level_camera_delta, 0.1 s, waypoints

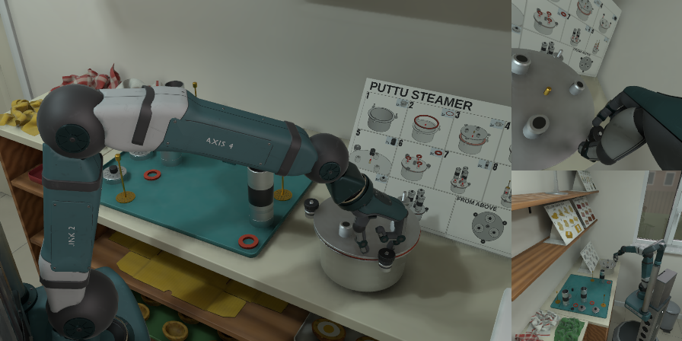R 205 643 718, 0 100 0, 99 0 16, 18, tips 17 24 124, 15 71 125, 7 43 74. Base. Camera 781, -1 56 83, 100 2 0

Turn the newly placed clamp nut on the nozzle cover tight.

R506499483500499500501t500499500i500500500m500500500 B501500500
